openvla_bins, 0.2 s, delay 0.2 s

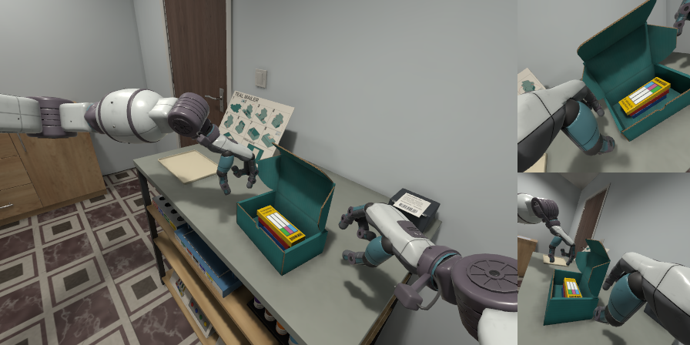R 192 142 516, -34 43 83, 4 -88 47, 26, tips 21 26 153, 22 90 155, 8 54 93. L -60 40 725, 0 90 44, -87 22 -44, 33, tips 21 -21 153, 22 -95 155, 9 -54 93. Base. Camera 509, 5 -87 -48

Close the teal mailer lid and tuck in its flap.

133 123 134 117 130 146 56 128 128 128 128 128 128 128 128 128 139 115 139 109 164 124 71 128 128 128 128 128 128 128 128 128 128 128 128
